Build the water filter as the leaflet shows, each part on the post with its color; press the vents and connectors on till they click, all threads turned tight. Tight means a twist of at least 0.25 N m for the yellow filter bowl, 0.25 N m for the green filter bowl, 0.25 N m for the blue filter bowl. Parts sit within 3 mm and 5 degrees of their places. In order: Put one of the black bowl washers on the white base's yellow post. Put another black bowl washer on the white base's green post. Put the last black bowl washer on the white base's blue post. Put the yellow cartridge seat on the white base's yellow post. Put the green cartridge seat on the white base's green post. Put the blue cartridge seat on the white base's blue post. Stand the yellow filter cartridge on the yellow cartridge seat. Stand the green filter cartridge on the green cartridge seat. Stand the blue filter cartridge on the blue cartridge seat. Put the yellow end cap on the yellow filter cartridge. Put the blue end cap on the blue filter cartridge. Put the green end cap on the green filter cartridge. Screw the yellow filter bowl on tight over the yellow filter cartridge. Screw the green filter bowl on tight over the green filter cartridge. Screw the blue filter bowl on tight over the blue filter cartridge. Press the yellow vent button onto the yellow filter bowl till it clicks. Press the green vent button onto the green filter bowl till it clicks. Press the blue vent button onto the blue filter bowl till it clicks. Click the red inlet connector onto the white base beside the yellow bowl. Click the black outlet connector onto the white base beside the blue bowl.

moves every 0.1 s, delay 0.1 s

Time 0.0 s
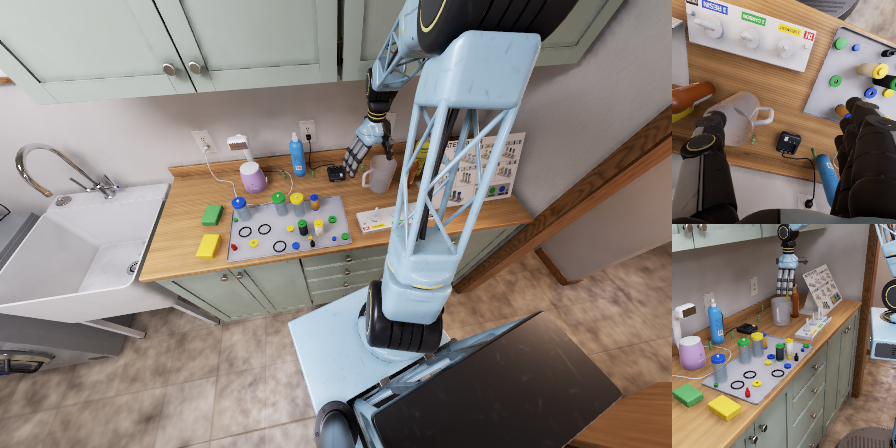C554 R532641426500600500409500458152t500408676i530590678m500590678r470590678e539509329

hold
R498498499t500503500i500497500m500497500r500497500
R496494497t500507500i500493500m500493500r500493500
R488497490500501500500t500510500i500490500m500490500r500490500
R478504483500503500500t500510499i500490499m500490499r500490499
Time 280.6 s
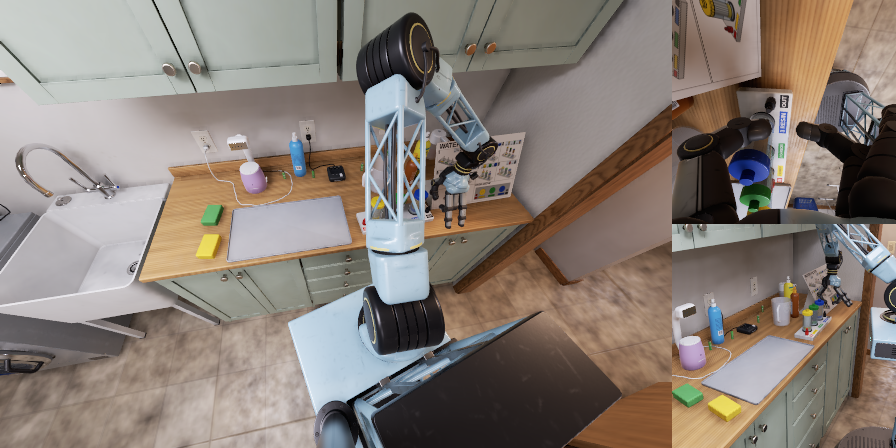C554 R608677406489599498524501403030t500472658i530624657m500526660r470624657e527541373

R489451478500500494500
R485455481500500495500
R486465486500500496500
R490475490
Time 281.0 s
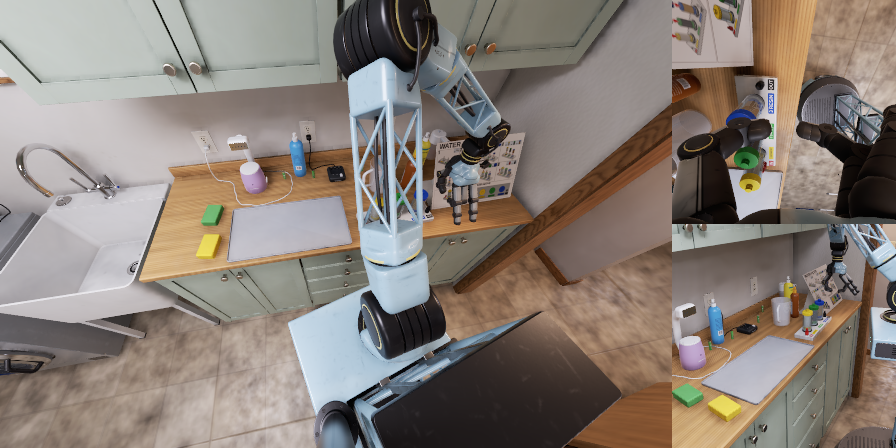C554 R604656397498600500524501403030t500472658i530625657m500526660r470624657e517526355

R495487495499500499500
hold
hold
R500500500
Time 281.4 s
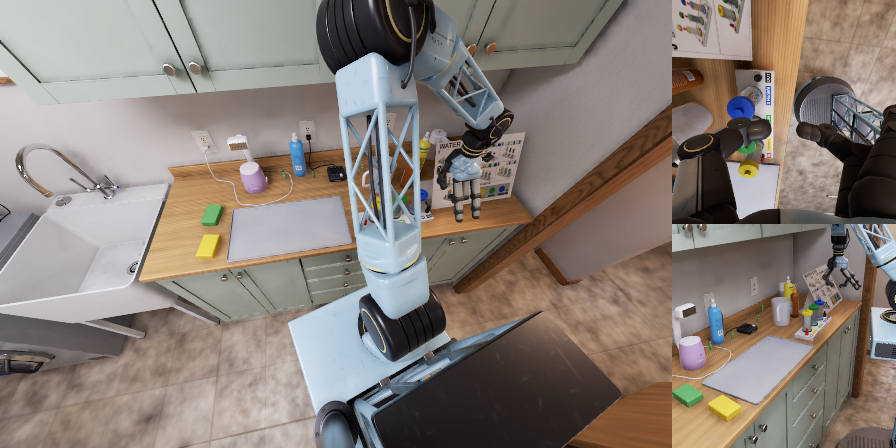C554 R601649394500600500524500403030t500472658i530625657m500526660r470624657e512522348

hold
hold
hold
hold
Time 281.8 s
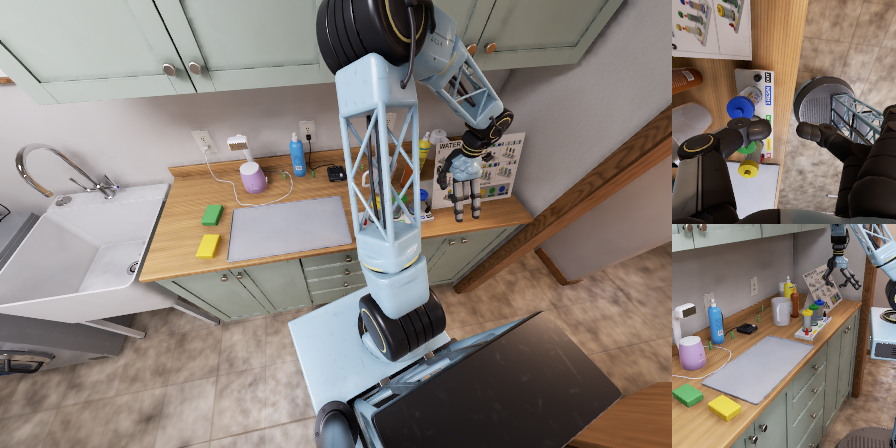C554 R601649394500600500524500403030t500472658i530625657m500526660r470624657e512522348

hold
hold
hold
hold
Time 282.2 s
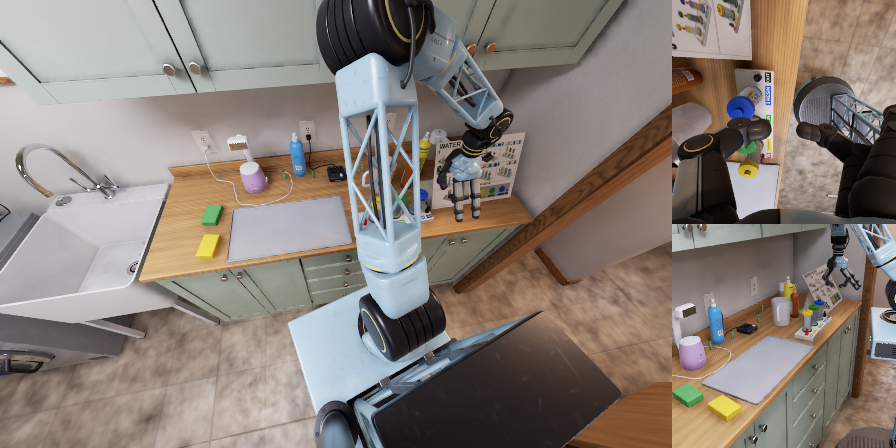C554 R601649394500600500524500403030t500472658i530625657m500526660r470624657e512522348

done
